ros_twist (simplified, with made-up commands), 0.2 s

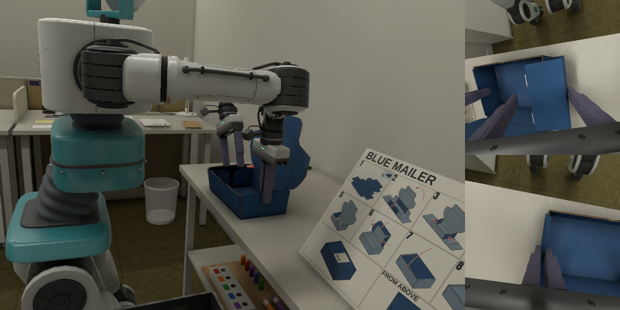R 491 -37 59, 0 -1 -100, -2 100 -1, 8. L 486 188 88, 1 -42 -91, -2 91 -42, 104. Base. Camera -11 -870 447, 41 87 -27, 91 -40 8

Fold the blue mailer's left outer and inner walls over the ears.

right_twist: {linear: {x: 0.000, y: 0.000, z: 0.000}, angular: {x: 0.00, y: 0.00, z: 0.00}}
right_gripper: {position: 0.005}
left_twist: {linear: {x: 0.001, y: -0.030, z: 0.011}, angular: {x: 0.00, y: 0.00, z: 0.00}}
left_gripper: {position: 0.070}
cmd_vel: {linear: {x: 0.000, y: 0.000}, angular: {z: 0.00}}
